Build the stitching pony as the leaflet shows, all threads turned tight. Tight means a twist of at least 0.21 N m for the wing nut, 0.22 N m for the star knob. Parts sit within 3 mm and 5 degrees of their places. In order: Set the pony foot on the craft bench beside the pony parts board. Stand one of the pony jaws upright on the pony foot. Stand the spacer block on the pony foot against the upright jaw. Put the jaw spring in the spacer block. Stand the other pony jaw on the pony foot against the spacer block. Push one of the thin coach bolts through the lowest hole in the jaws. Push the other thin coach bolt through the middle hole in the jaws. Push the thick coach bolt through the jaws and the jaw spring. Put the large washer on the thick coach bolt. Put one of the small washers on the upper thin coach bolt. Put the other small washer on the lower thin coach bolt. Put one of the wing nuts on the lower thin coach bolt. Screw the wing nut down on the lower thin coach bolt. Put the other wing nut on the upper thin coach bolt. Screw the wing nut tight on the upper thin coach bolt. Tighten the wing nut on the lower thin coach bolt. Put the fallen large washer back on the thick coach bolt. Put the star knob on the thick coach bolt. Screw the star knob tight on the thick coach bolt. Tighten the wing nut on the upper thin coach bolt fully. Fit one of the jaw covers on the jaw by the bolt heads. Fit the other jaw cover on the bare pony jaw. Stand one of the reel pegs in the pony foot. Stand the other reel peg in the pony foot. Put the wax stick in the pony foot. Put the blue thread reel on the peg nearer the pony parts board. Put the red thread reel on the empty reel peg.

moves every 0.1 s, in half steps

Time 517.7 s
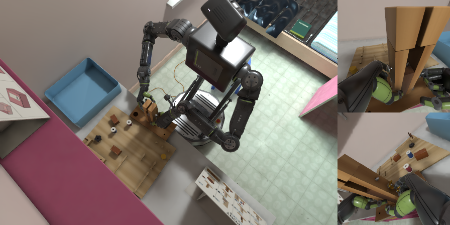C569 R476792371563526427422526443032t515514624i515579625m506543574r490540566l478539559e475768495 L482795354453581533556499583027t520482624i519424625m506455563r490458556l478458551e581763313

R503494506 L494516499
R505494507 L494522499
R503492506 L496526500t499459485i501537487
R503492506
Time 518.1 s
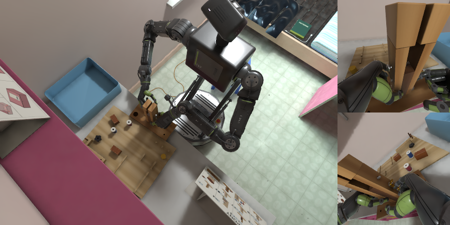C569 R477790373563526427422527443033t515514624i515581625m506543574r490540566l478539559e475767497 L481795354451581533556500583027t520482624i517424625m506455563r490458556l478458551e581764314

R503492506e500490509
Ri500497500e497492505
hold
Ri501495500
Ri501494500
Ri502493500
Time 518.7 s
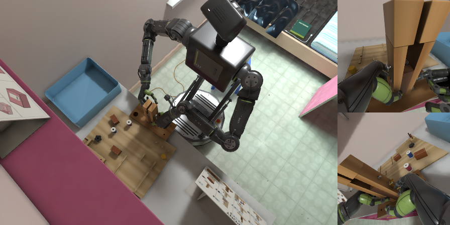C569 R478790374563526427422527443034t515514624i514583625m506543574r490540566l478539559e475765498 L481796355451581533556500583027t518482624i515424625m506455563r490458556l478458551e581764314

R498490499 L501524503
R498484499i502493500 L503528506
R500480500i502493500
R500478500i503493500
